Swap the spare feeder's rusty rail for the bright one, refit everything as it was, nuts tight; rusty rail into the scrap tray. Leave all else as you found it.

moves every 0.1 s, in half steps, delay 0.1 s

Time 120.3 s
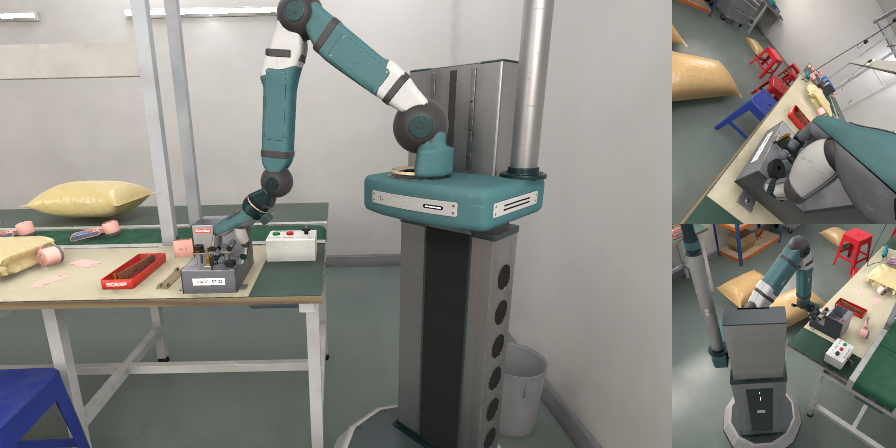C515 R433586491492599513400492503020t515522624i515571625m507543574e483449484

hold
Rt500507500i500495500
Rt500513500i500489500
Ri500489500
Rt500503499i500497499
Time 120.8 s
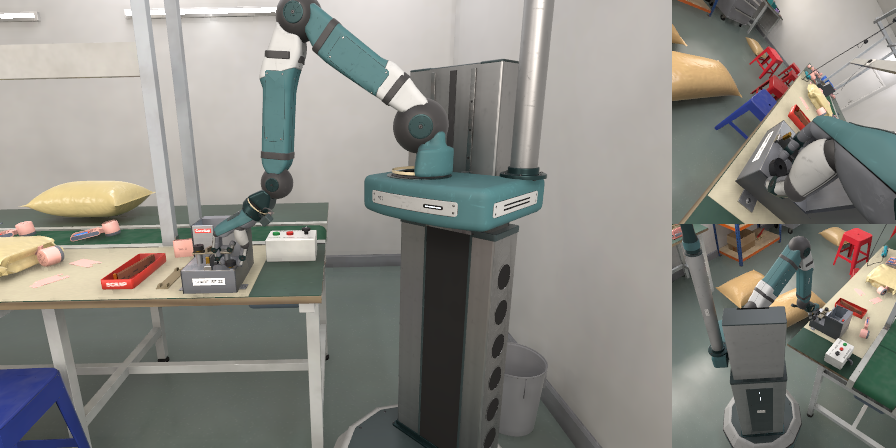C515 R433587491492599513400492503012t515528625i515567625m507543574e482450484

Rt501508497i502492497m500500498
Rt502515495i503486495m500500497
Rt502517494i503484494m500500497
Rt502518494i502483494m500500497
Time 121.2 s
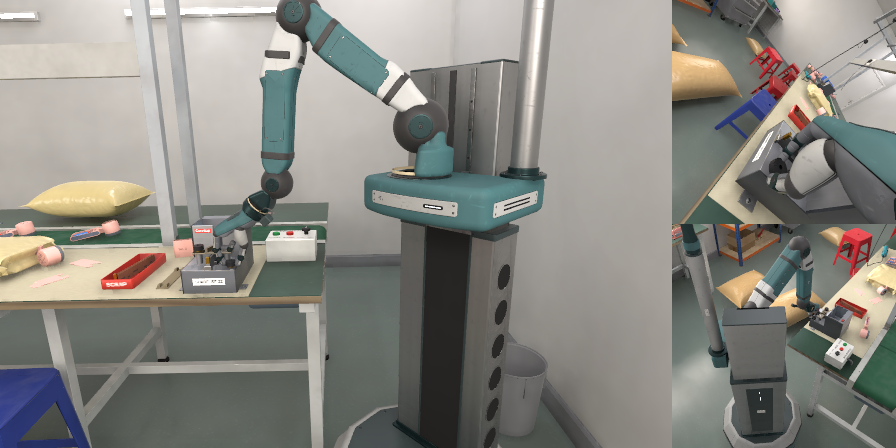C515 R433587491492599513400492503008t515530624i516564625m507543573e482450484

Rm500500497
Rm500500497
Ri502484495m500500497
R500496500
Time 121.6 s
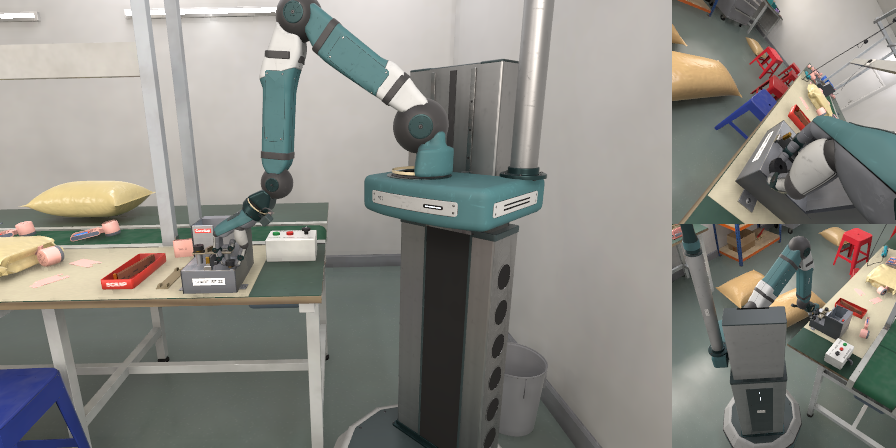C515 R433587491492599513400492503008t515531624i515564625m507543569e482450484

R500478500m500500497
R500458500
R500444503t501517495i503483495m500500497
R499442507
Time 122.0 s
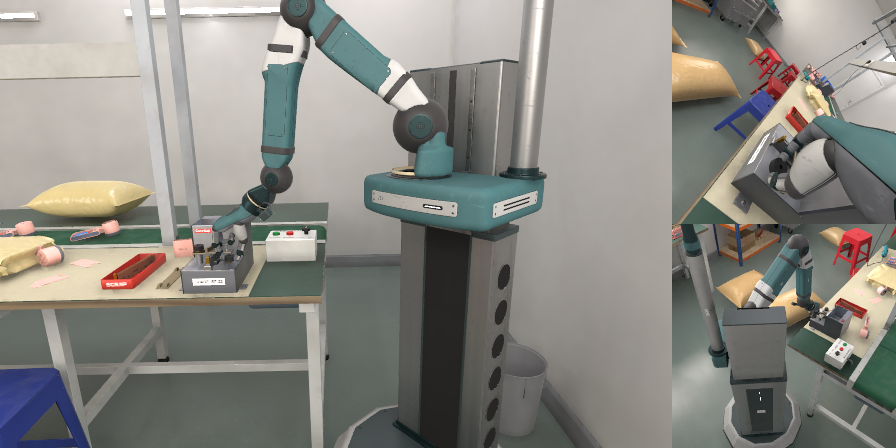C515 R432582491492599513400491503008t515531624i515564625m507543566e486446483

R489458523500504500500
R481480538500508500500m500501499
R481498538500508500500
R486506528500506500500
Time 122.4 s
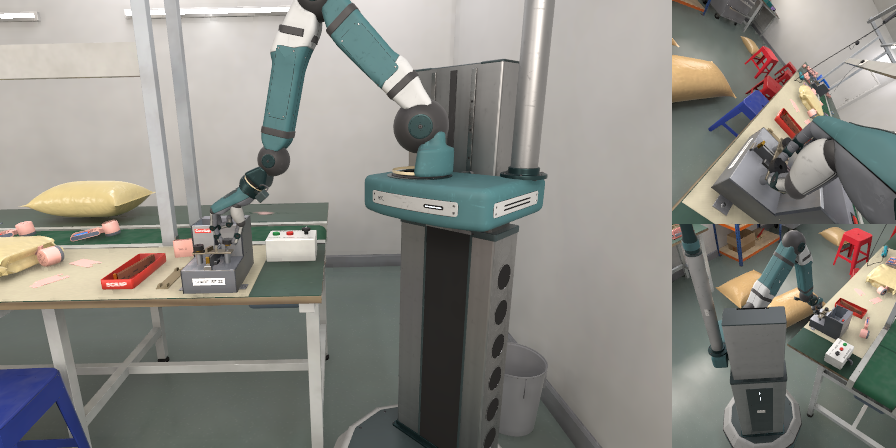C515 R430573495492599513401491506008t515531624i516564625m507544564e493440484

R493506516
R499502507
hold
hold
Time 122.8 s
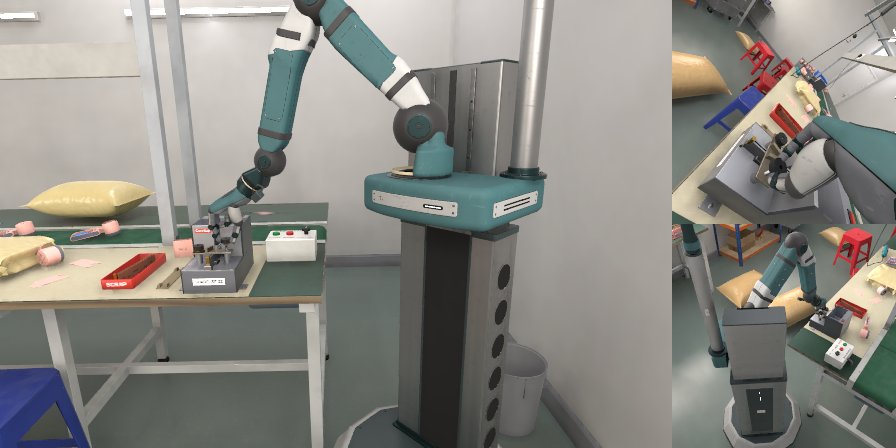C515 R428574499493599514401492509008t515531624i516564625m507544563e491442486

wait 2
R501506499
R501510499
R500512500
R500512500
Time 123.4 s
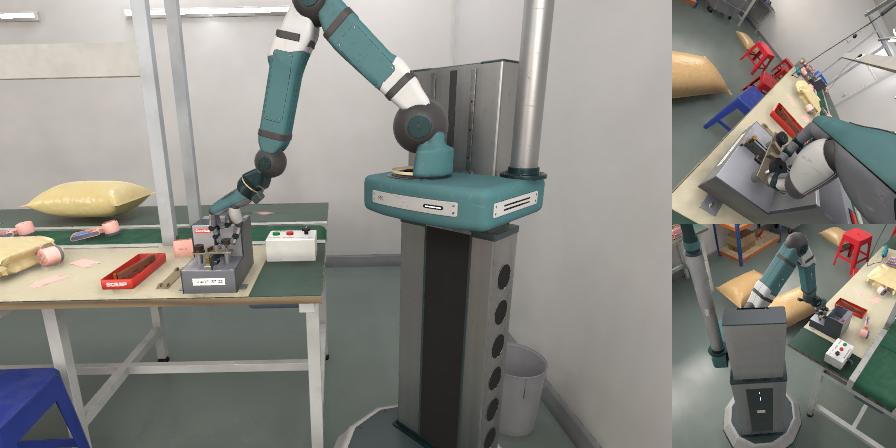C515 R429575499493599514401491509008t515531624i516564625m507544563e491442486

R500512500
R501510499
R501506499
hold
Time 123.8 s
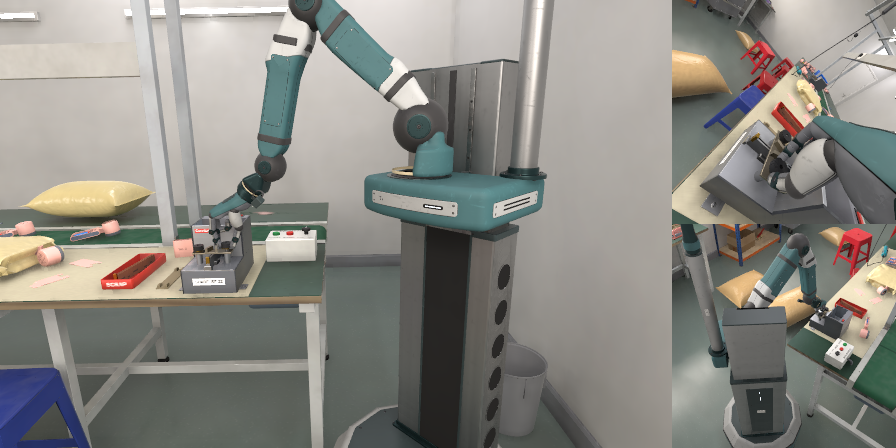C515 R428577499493599514401491509008t514531624i516565625m507544563e489444486

Rt504516495m500501499
hold
Rt503512497i502486496
Rt501504499i501495499m500499501
Rt500499500i500501500m500499501
Rt500497500i500503500
Rt500496500i500504500
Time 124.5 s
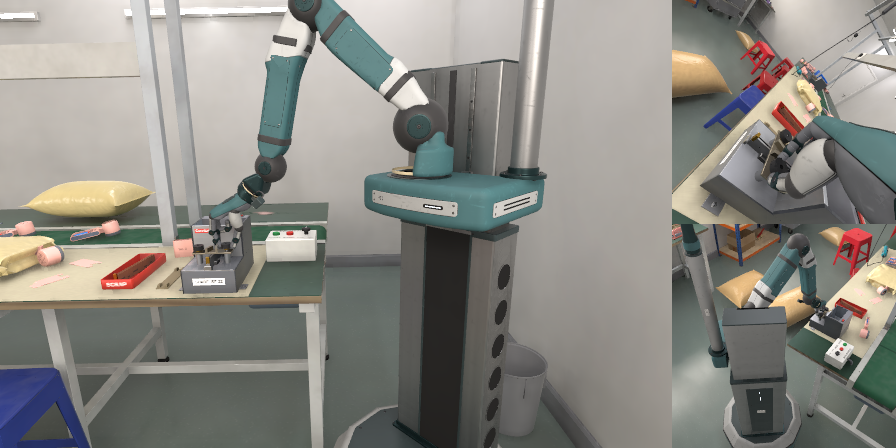C515 R429578499492599514401491509009t514531624i515566626m507544563e489444487

hold
hold
Ri500503500
R500500500
R514498503501502507500i500504501
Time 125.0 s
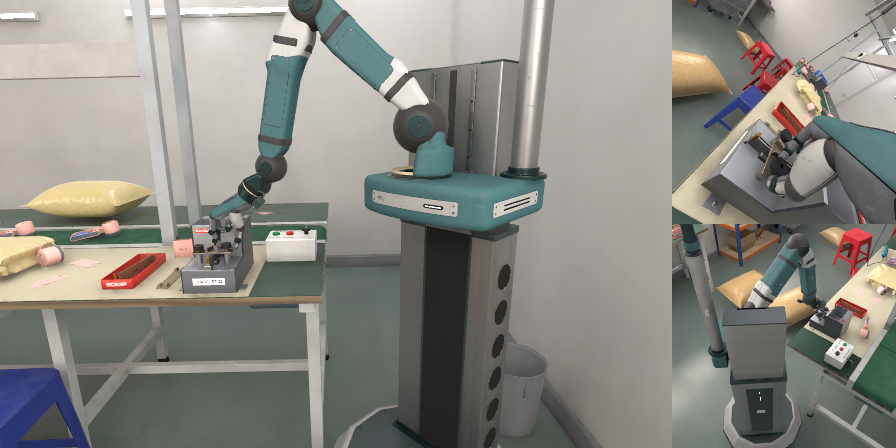C515 R429578499493599514401491509014t514527624i515568625m507544563e489444487

R525498509503504511500
R522498523501506507500
R507500533501508504500
R470496521501504510500i501493499
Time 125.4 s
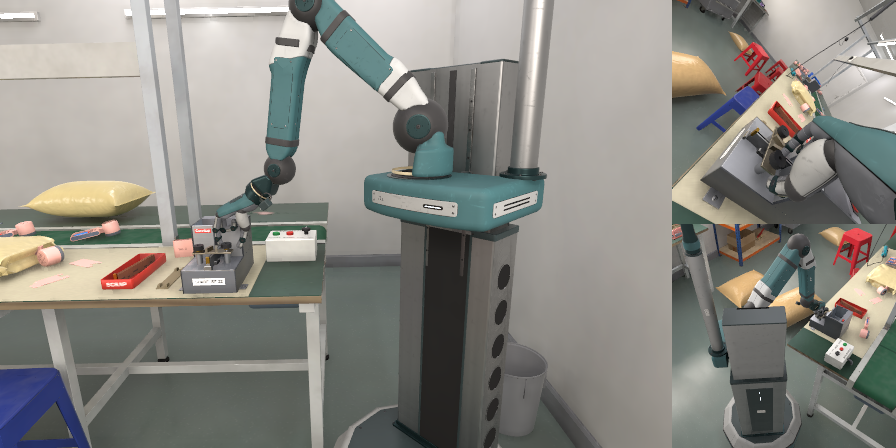C515 R432577501488598515402486511018t514527624i515577627m507544563e489444488

R438494502504496516500t500499500i500495499m500500502
R455496480504492513500t500498500m500499506
R488498462501490504500t501499500m500499507
R500500455499490499500t507504500
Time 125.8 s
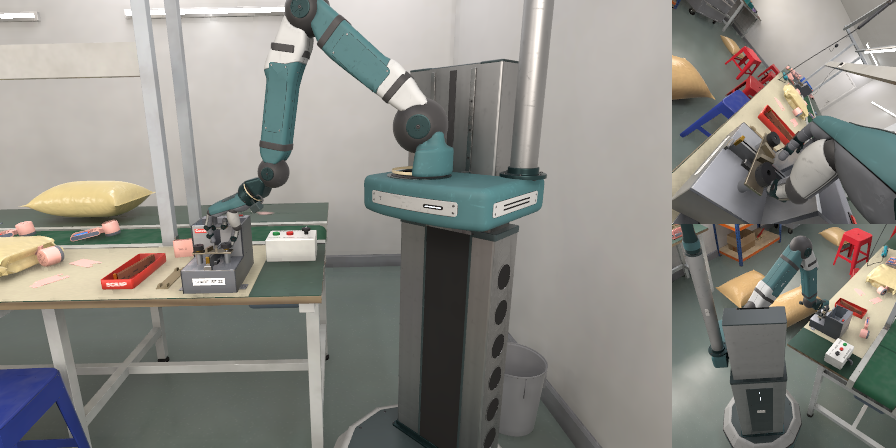C515 R424577502480596517403478510020t508522624i515569625m507544565e486447488

R502502456499492496500t513508500
R531504475497498491500t516513500
R562506498496504487500t510513499
R548500523497508491500t501503500m499500502
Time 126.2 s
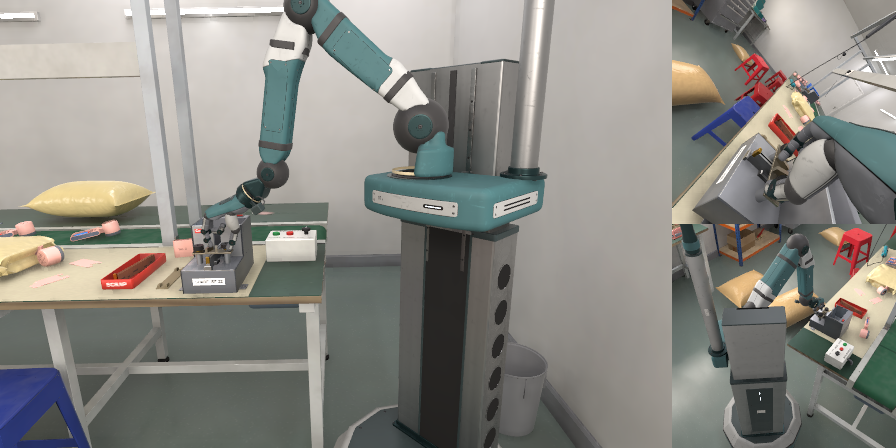C515 R427577495483597515402482505017t516524624i515569625m507543570e487445485

R514500537500510497500t497499500
R500500548500510500500t496497500m500500502
R500500554501510504500i497493499
R472496534501506510500i498489498m500500501
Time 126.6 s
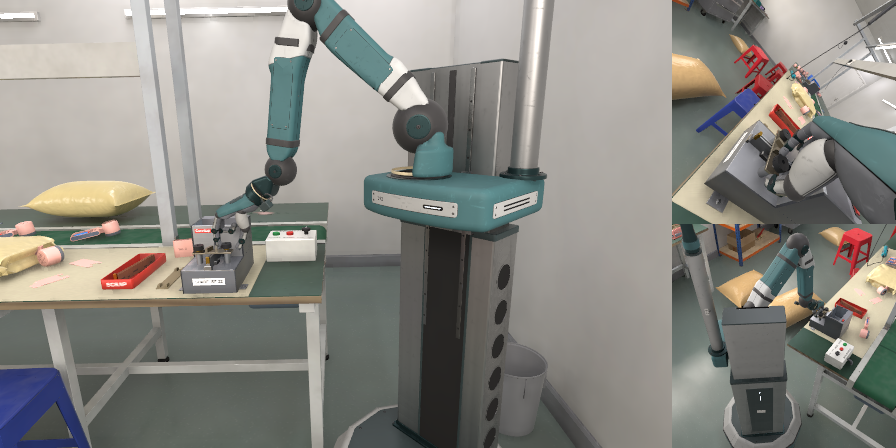C515 R432577500486598515402485510019t517526624i516577626m506543572e489444487

R438496505504498513500t499499500i500493499
R452498480503492509500i500499500
R486500463501490504500m500501501
R500500455500490500500t506506500i500501500
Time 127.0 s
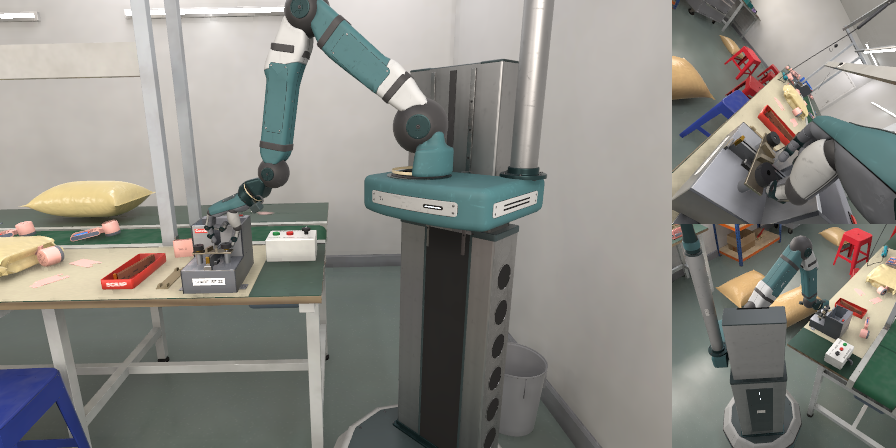C515 R424577502480597517403478510020t509520624i515567625m506543573e486447488

R503502455499492496500t511509500i500501500
R530504473496498490500t514514500
R561504499497502486500t509512499
R548500523499508490500t501502500
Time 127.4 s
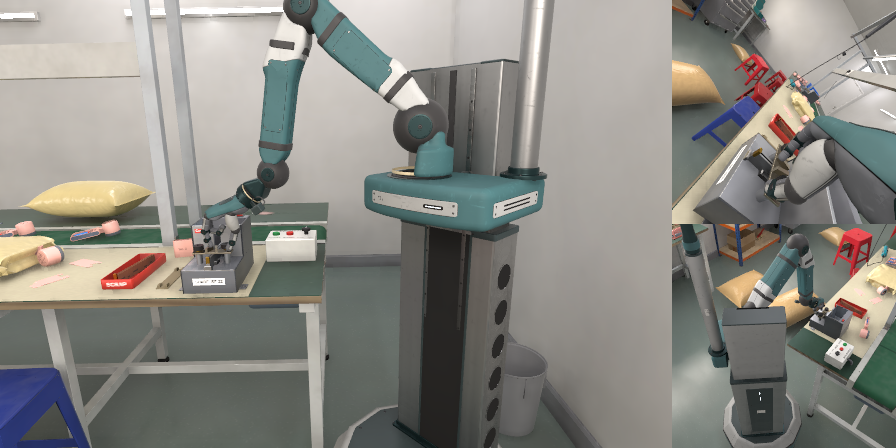C515 R427577494483597515402482505017t516524624i515569625m506544574e487445484

R515500538500510497500t497498500
R500502548501512501500
R498502552501512504500i498492499
R472498531501506510500t499499500i499488499
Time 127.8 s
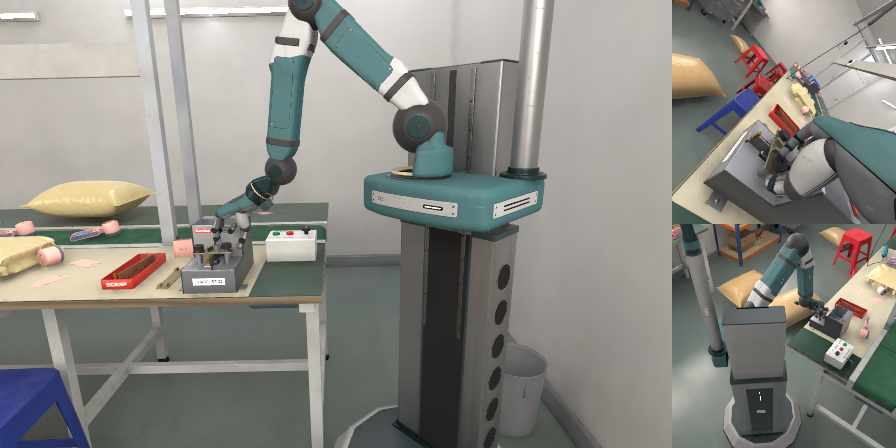C515 R432577500486598516402485510019t516526624i516577626m506544574e489444487

R439496504504498513500i500493499
R452498480503492509500i500499500
R486500463500490503500i500502500
R499500456500490500500
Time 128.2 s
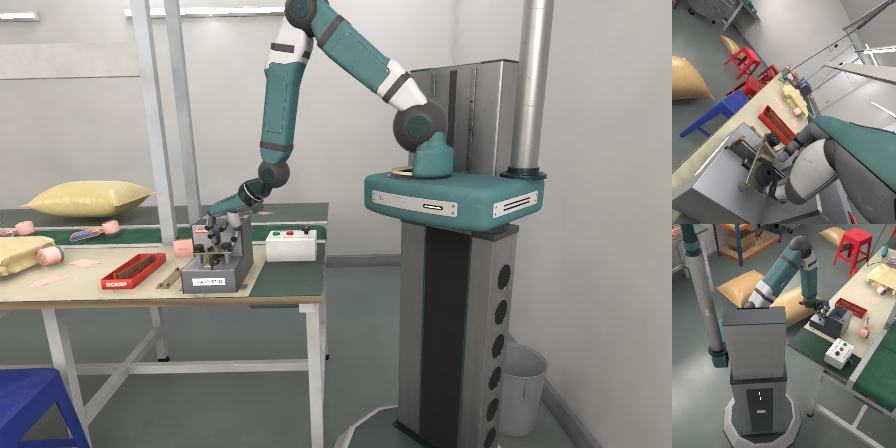C515 R424577502480597517403478510020t509520624i515566625m506544574e486447488

R502502456499492496500t511509500
R531504475497496491500t513514500
R562504498496502487500t508513499
R548500523497508491500t501502500
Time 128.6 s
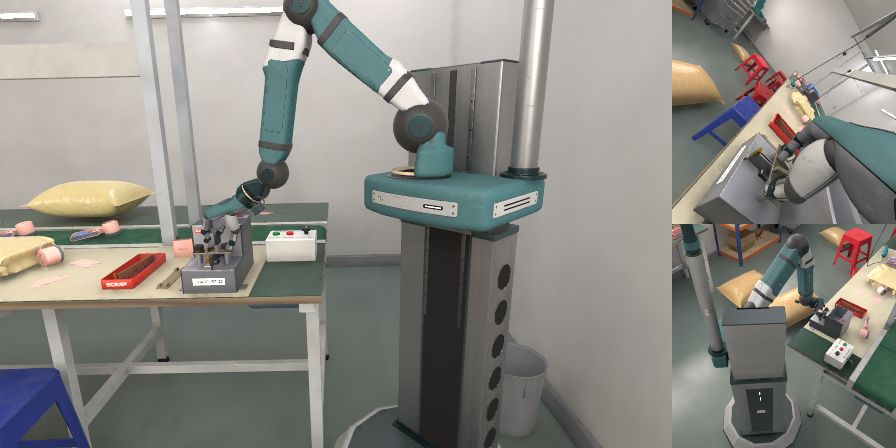C515 R427577495483597515402482505017t516524625i515569625m506544574e487445485

R514500537499510496500t497498500
R500502548500512500500
R498502555501512504500i498493499
R472500534503506509500t499499500i499489499
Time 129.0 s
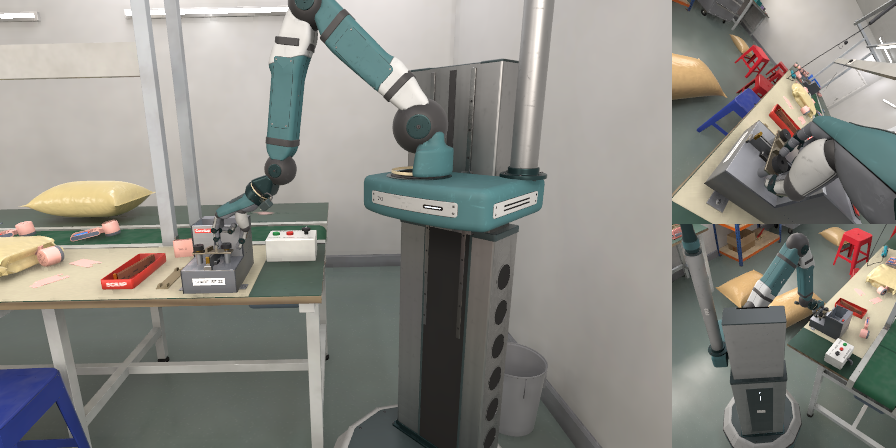C515 R432577500486598515402485511019t516526624i516577626m506544574e489444487

R438496505504498513500
R452498480504492510500i500499500
R488498462501490504500i500501500
R500500455499490499500
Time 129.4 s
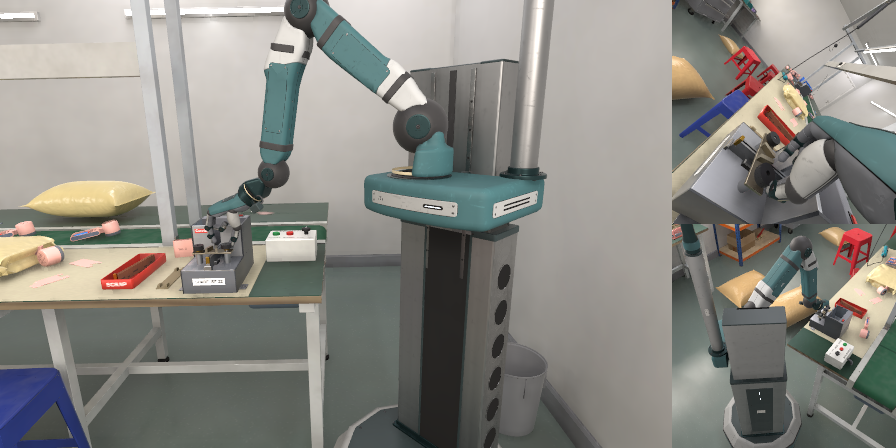C515 R424577503480596517403478510020t509520624i515567625m506544574e486447488

R496502456499492496500t512509500i500501500
R493502473t514514499
R496502490499498499500t509513498
Rt501503500
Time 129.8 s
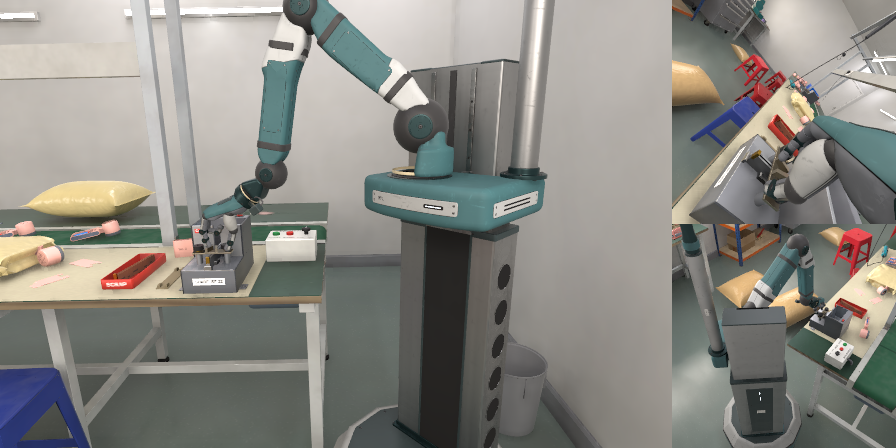C515 R423577494481597515402480504017t516524624i515568625m506544574e486446484

Rt497498501
R506500500
R537502503499502493500
R565502509497504489500t499499500
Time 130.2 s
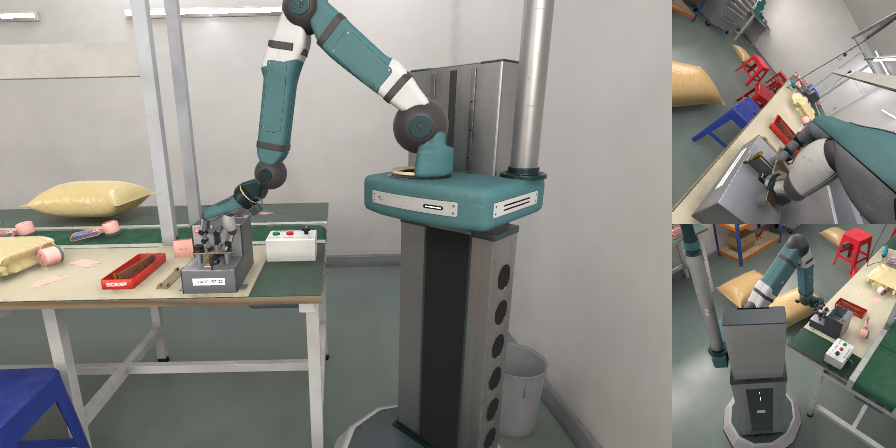C515 R424577494481597515402480504015t516526625i515568625m506544574e486446484

R548500523499508493500
R514500537500510497500
R501502550500512500500
R498502555501512504500i498494499
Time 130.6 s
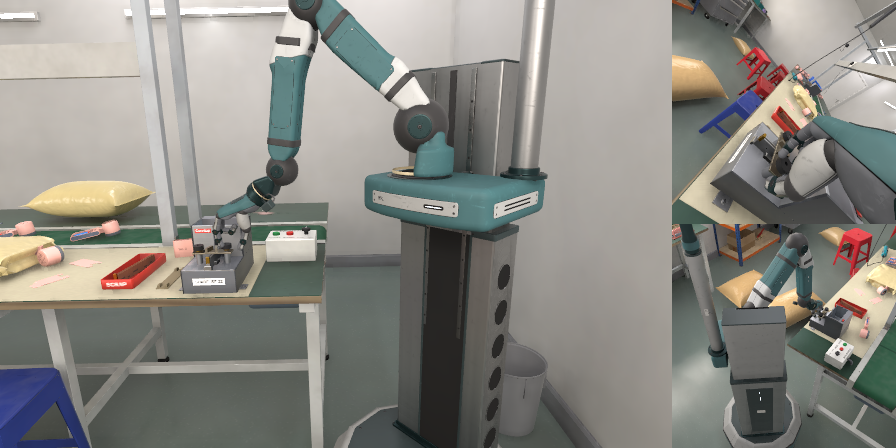C515 R432577497486598515402485508019t515525625i518574626m506544574e489444486

R470502535503506509500i499490499
R436498504504498513500
R453498479503492509500i500499500
R487500465501490501500
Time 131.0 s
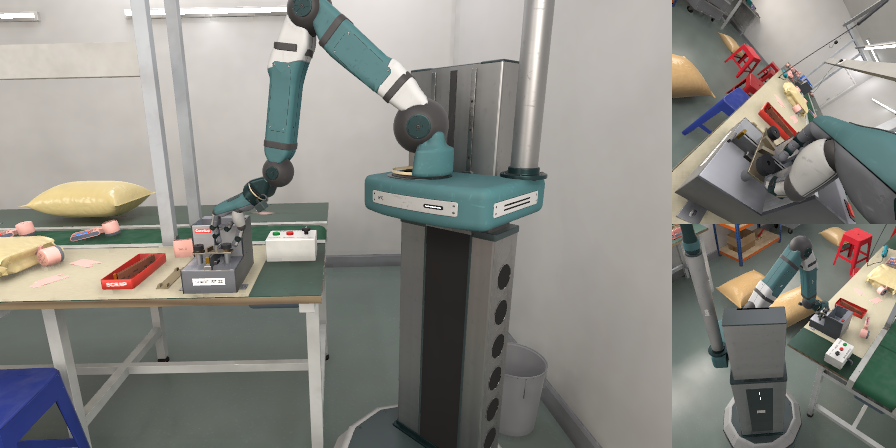C515 R425577504481597517403479512016t515524625i515567625m506544574e487447489

R499500456499490499500t507505500i500502500
R503502455499492496500t512508500
R530504473497496491500t514513499
R559504498496502487500t509512498
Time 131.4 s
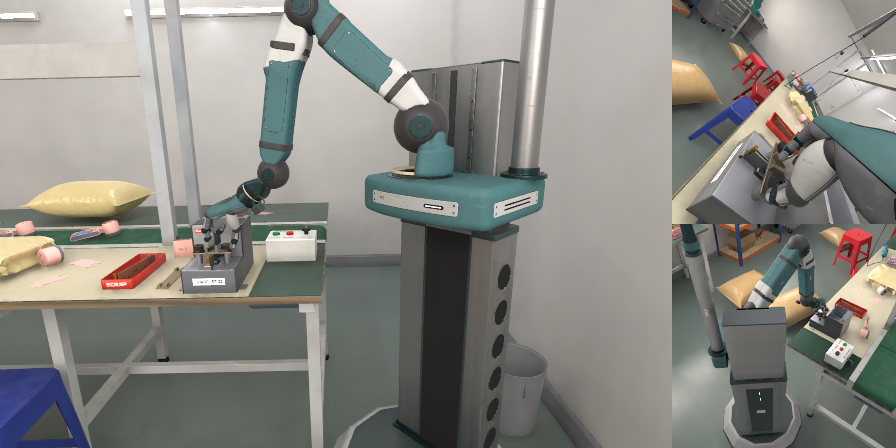C515 R425577496481597516402480505023t512518625i515568625m506544574e486446485

R548500523497508491500t500502500
R515500538500510497500t497498500
R500502548501512501500t496497501
R498502552501512504500i499492499
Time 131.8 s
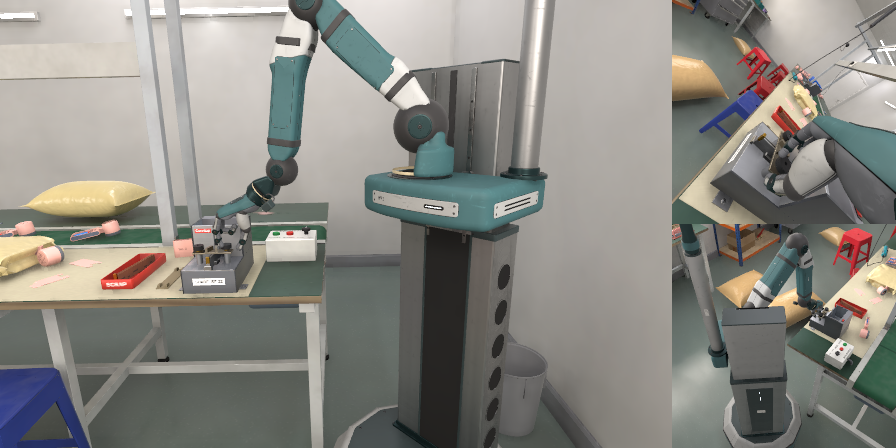C515 R432577497486598515401485508018t518527624i517575626m506544574e489444486

R470500532503506509500i499490499
R438498505504498513500
R453498479503492509500i499499500
R488498462500490503500i500502500
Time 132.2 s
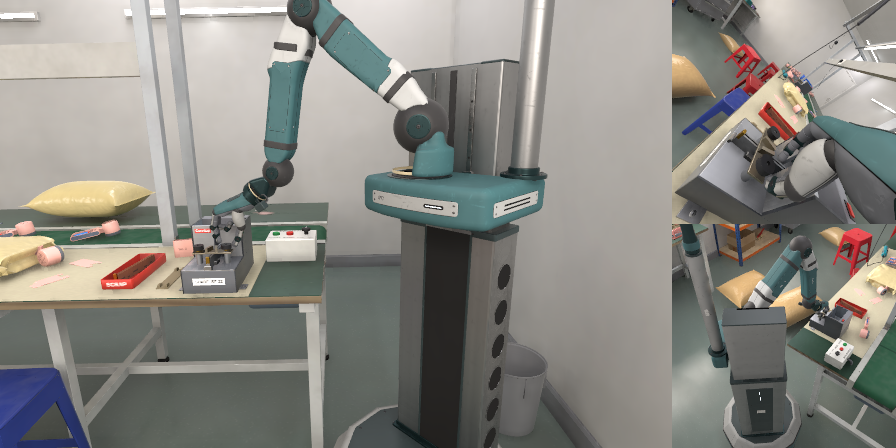C515 R425577504481597517403479512016t515524625i515567625m506544574e487447489

R499500456499490499500
R502502456499492496500t512509499
R531504475497496491500t514514499
R562504498496502487500t509513498
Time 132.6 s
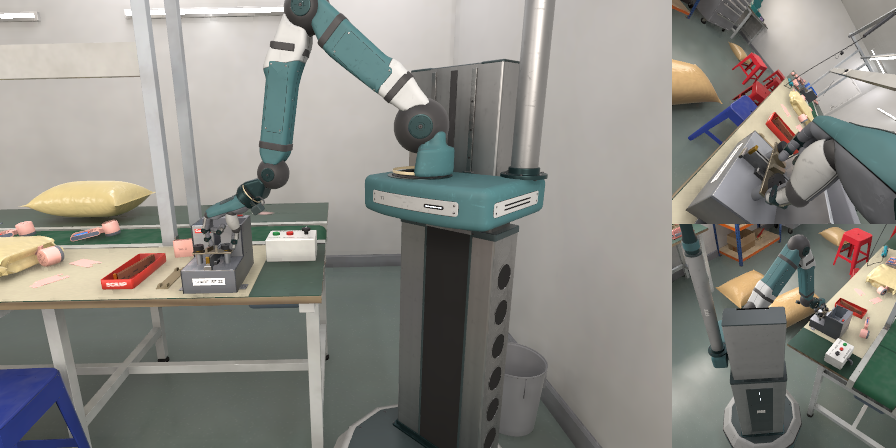C515 R424577496481597516402480505024t512517625i515569625m506544574e486446485

R548500523497508491500t501502500
R514500537500510497500t497498500
R500502548500510500500t496496501
R505502554500512503500i498493499
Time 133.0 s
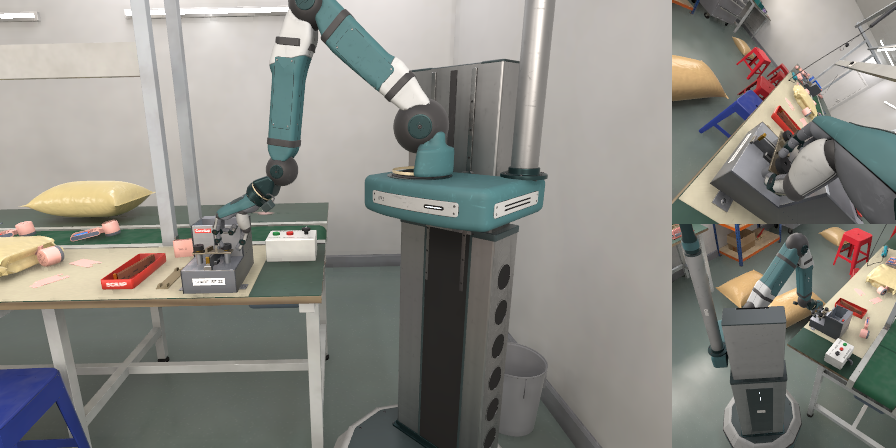C515 R432577497486598515402485508017t518527624i517575626m506544574e489444486

R507504535500508500500i499491499
R501502513499502496500
R497500503i500499500
hold
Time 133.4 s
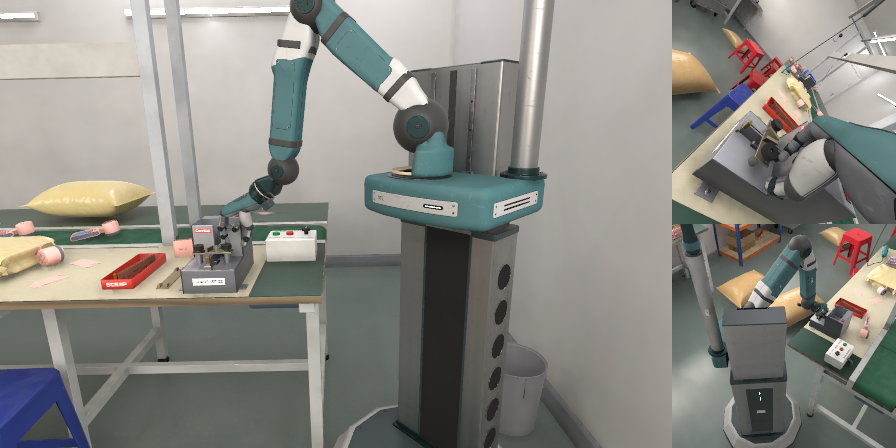C515 R433577504487598515402485514016t515524625i515568625m506544574e489444489

R500500503500500500500
Ri500501500
R500500500
hold
R482498498501498504500
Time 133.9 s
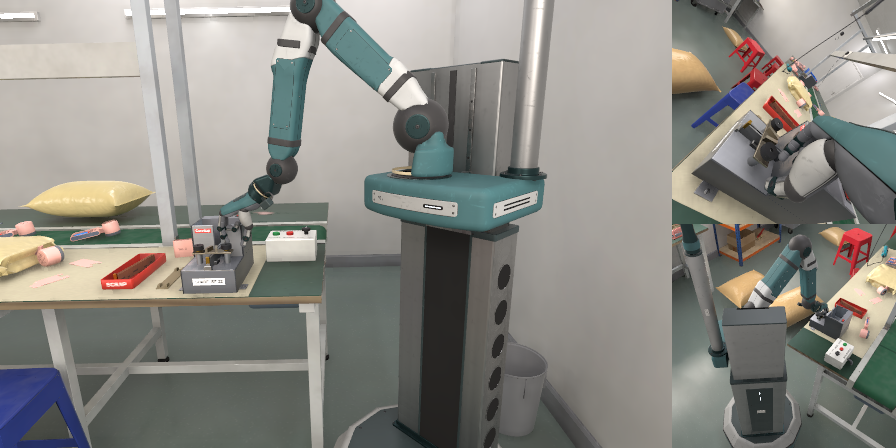C515 R433577505488598515402486514017t515524625i515568625m506544574e489444490

R446496497504496513500
R442496484504494516500
R472498466501492510500
R496500456500490503500
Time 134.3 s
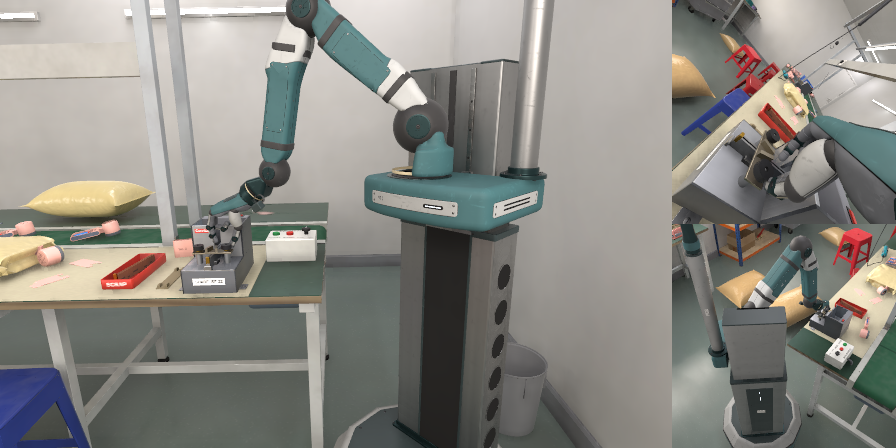C515 R424577503481597517403479511019t513522625i515569625m506544574e486447489

R499502453500490497500t510507500
R514502463499494493500t514512500
R550504485496500487500t512515499
R561504510497506489500t504507499
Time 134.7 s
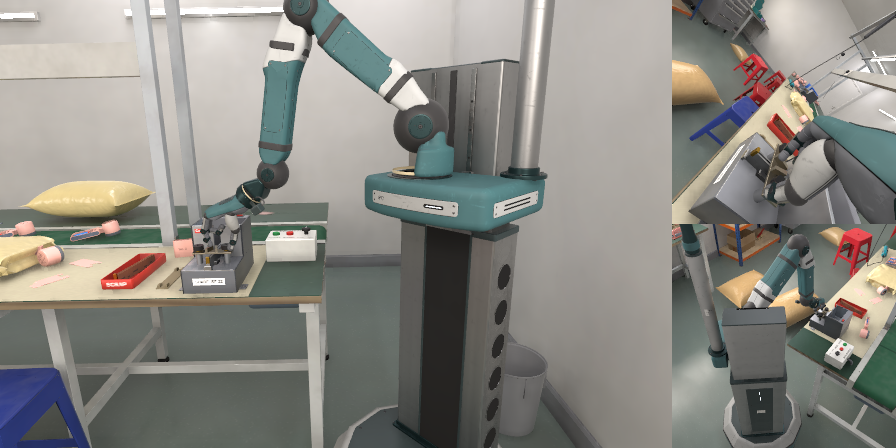C515 R425577495481597516402480505020t515521625i515569625m506544574e486446485

R531500531497508494500t498500500
R504502541499510499500t496497500
R501502552500512503500i499494499
R487502544501508507500i499492499
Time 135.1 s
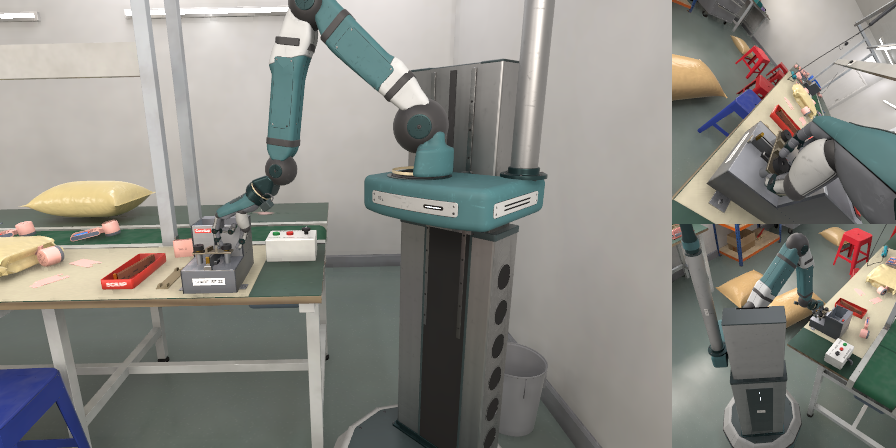C515 R432577499486598515402485510017t517527624i516574626m506544574e489444487

R449502519504500510500
R441500491504494510500i499498500
R472498469503492506500i500501500
R496498459500490503500
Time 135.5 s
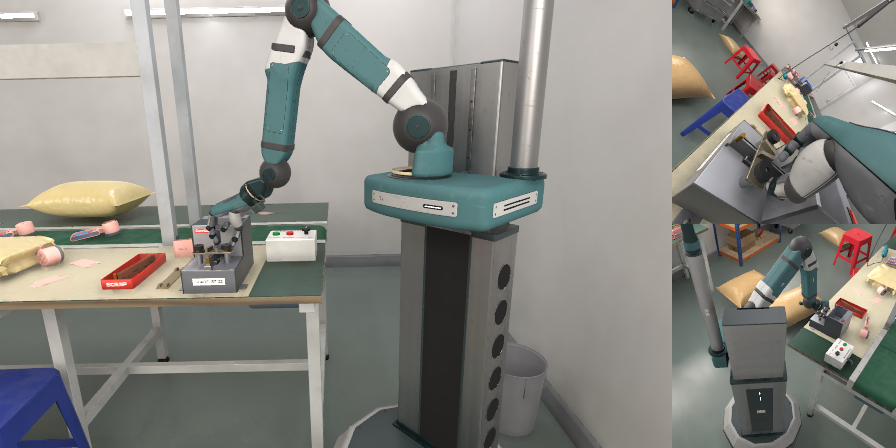C515 R424577503481597517403479511018t512522624i515567625m506544574e486447489

R497502455500490497500t510507500
R507502465497494491500t514511500
R531504489496500487500t512514500
R545504514497506489500t504507500
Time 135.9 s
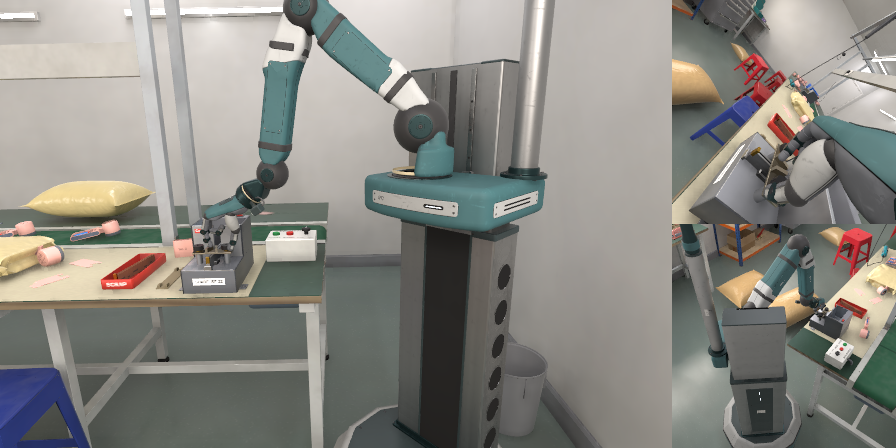C515 R425577495482597516402481504020t515521625i515568625m506544574e486446485

R530500530499508496500t498500500
R511504537500510500500i500499500
R503502540500510503500t497497500
R493500530501506507500i499495500
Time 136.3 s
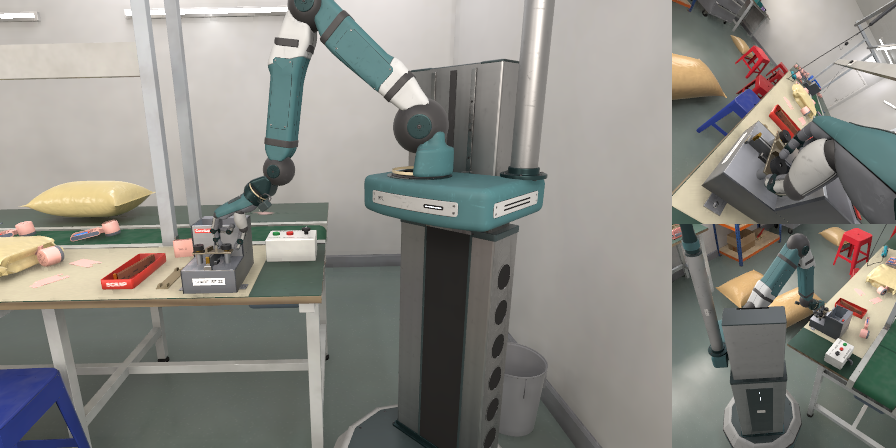C515 R430577499486598515402485509017t517526624i516572625m506544574e488445487

R473496513503502511500t499499500
R468496493503496511500i500498500
R480498474503492506500i501500500
R495500466500492500500i500501500
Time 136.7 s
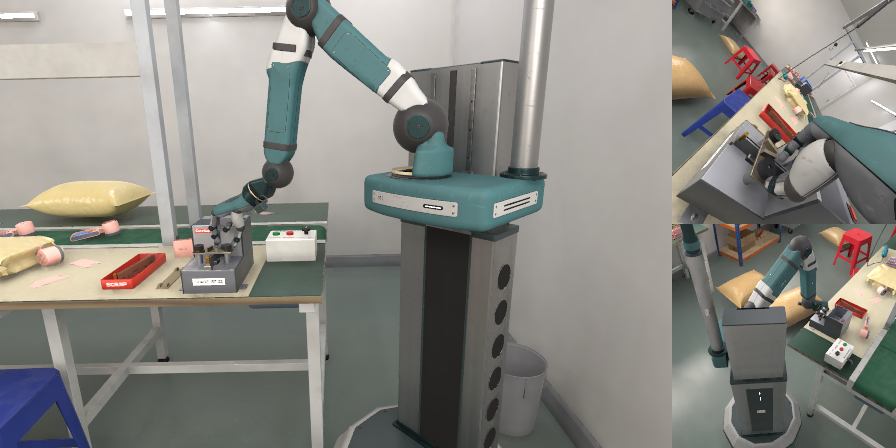C515 R426577502480597517403478511017t514523624i515568625m506544574e487447488

R497502463499492496500t505505500
R507504470499494493500t506507500
R526504489497498489500t505507499
R531502509497504489500t502503500
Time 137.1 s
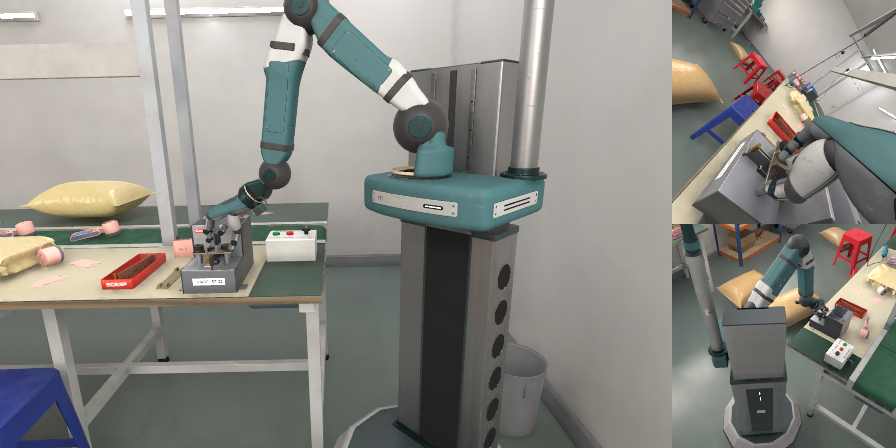C515 R426577496482597516402481505018t515524625i515569625m506544574e486446485

R522502526497508494500t499500500
R510504527500508497500t499498500i501496499
R503504517
Ri500494499
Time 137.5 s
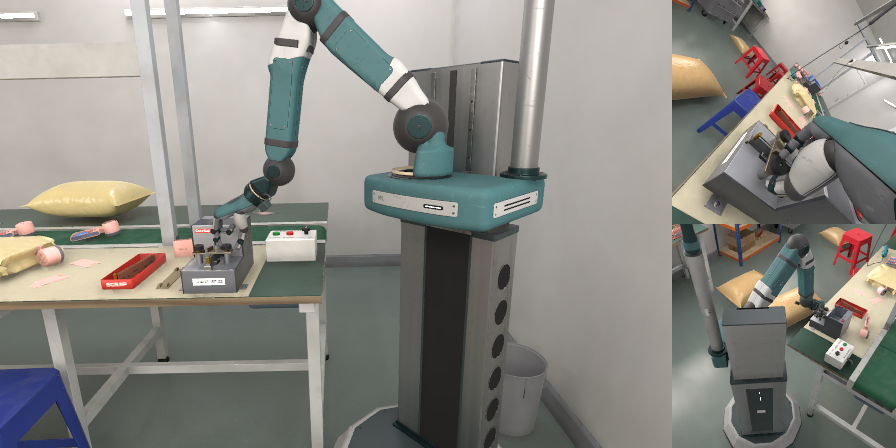C515 R431577499487598515402485509018t516526624i515573626m506544574e488444487

Ri499493499
hold
R504502513500504500500i499492499
R504502527500506503500i500491499
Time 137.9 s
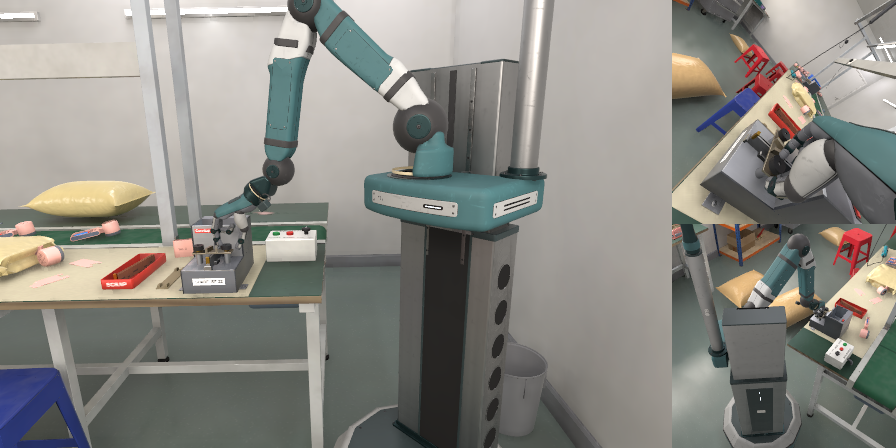C515 R430577499487598515402485509018t516525624i515572625m506544574e488444487

R493500527501506507500
R474498511503502511500i501493499
R469496491503496511500i500500501
R480498474503492506500i500504501
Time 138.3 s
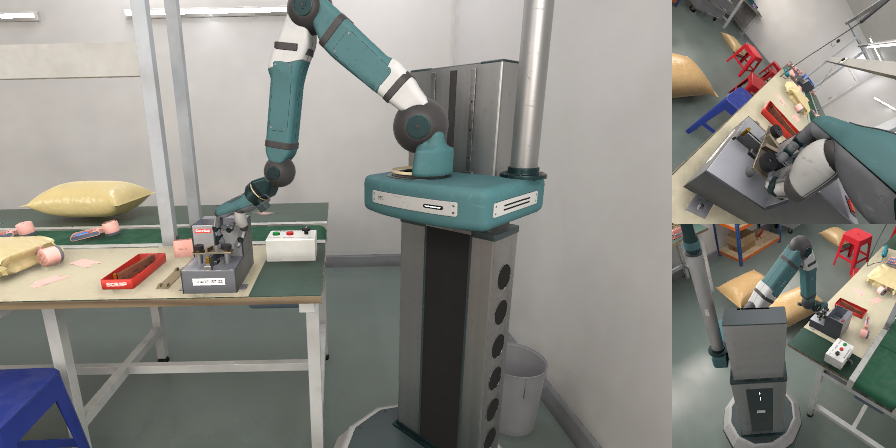C515 R428577503482597516403480512014t515525624i515564625m506544574e487446489

R492498466501492501500
R497500463500492497500t506505500i500503500
R509502472497494491500t507507500
R526504489496500487500t506509500
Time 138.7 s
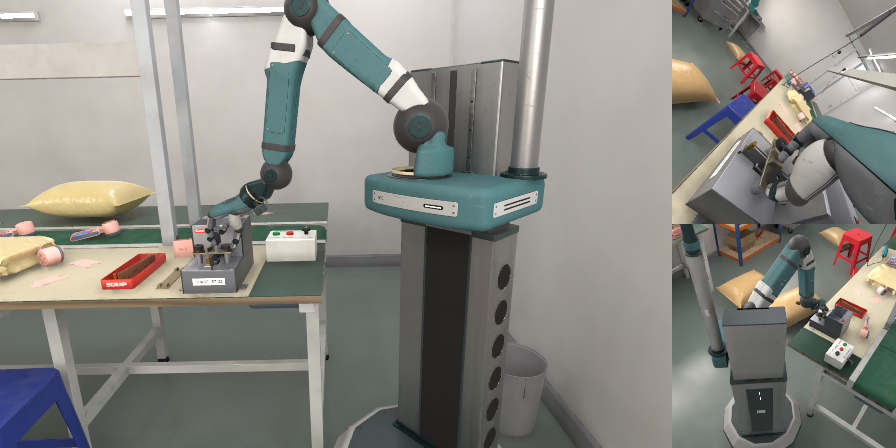C515 R426577497480597516402479506021t512519625i515568626m506544574e486446486

R531504509497504489500t501503500
R522502526499506493500t499500500
R510504535499508499500t498498500
R503502540500510503500i499497499
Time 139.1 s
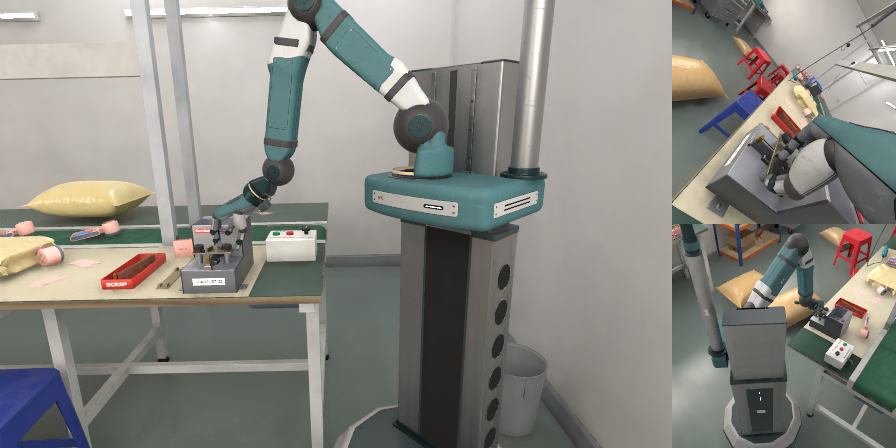C515 R431577497487598515401486508016t517527625i516571626m506544574e488444486

R493502532501506507500i499495499
R474498514504502513500i499495499
R469496491503496511500i500499500
R480498474503494506500
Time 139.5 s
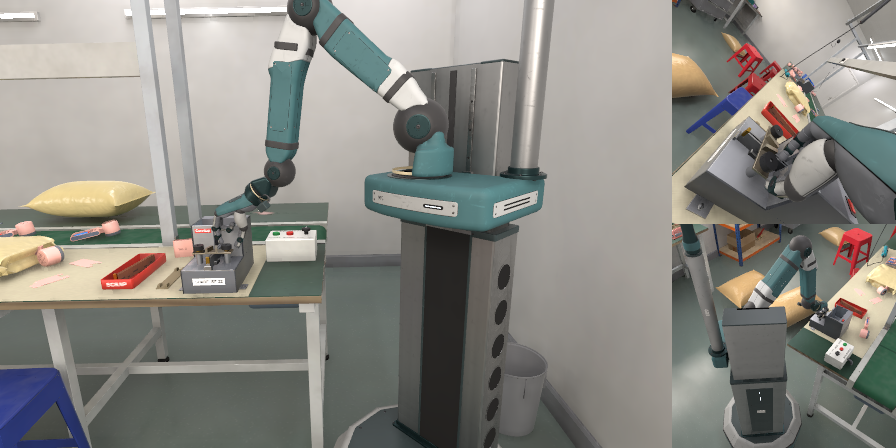C515 R428577503482597516403480512016t515525625i515568625m506544574e487446489

R493498467500492500500
R497502463499492496500
R509504469499494493500t511506500
R526504489497500489500t508508499
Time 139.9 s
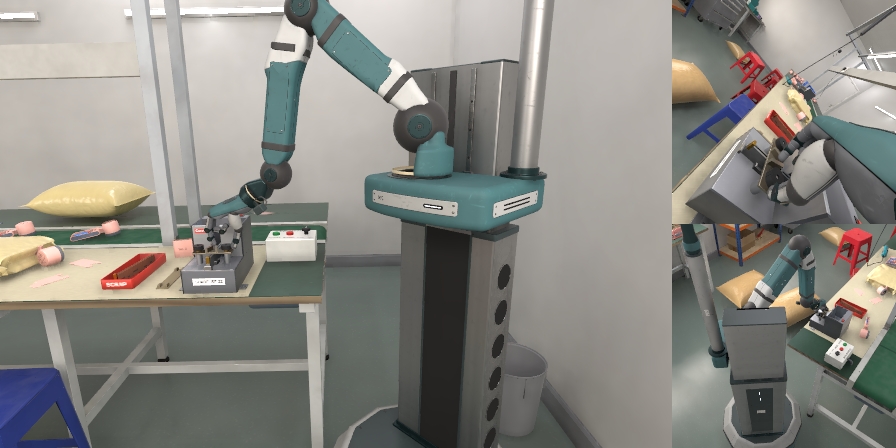C515 R426577497481597516402479506022t510519625i515568625m506544574e486446486

R532504510497504489500t503503499
R522502526499506493500t499500500i500499500
R510504535500508497500
R503502540500510503500i499497500
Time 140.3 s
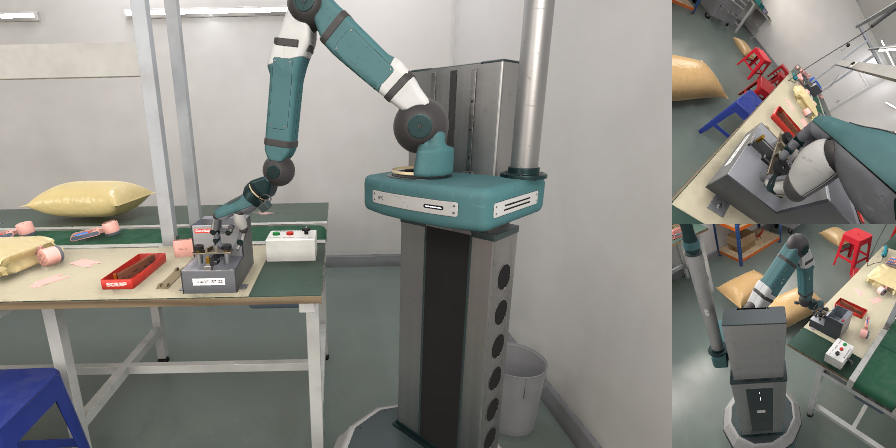C515 R431577497487598515401485508016t517526624i516571626m506544574e488444486

R498502535i499496500
R487500518500502497500i499495499
R477498500499498496500t499500500i500498500
R472498494i500501500
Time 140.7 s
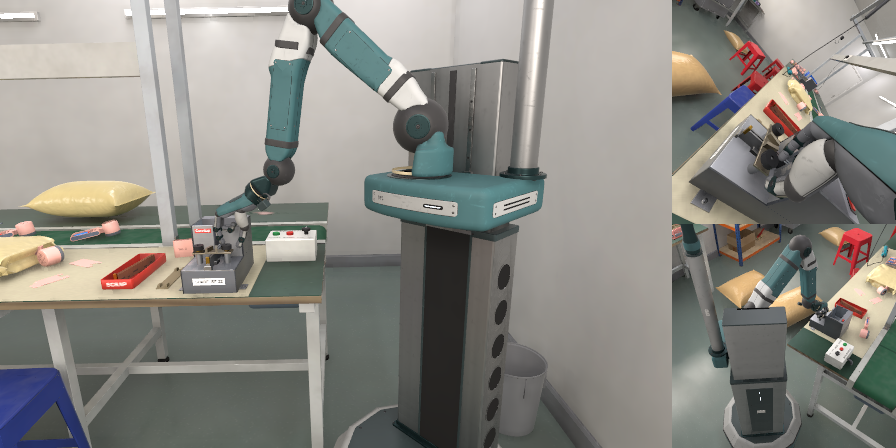C515 R430578503487598515402485512016t516525624i515568626m506544574e488445489

R477500486500494500500i500501500
R486500472500492500500
R499500467500492500500
R514500477t507505500
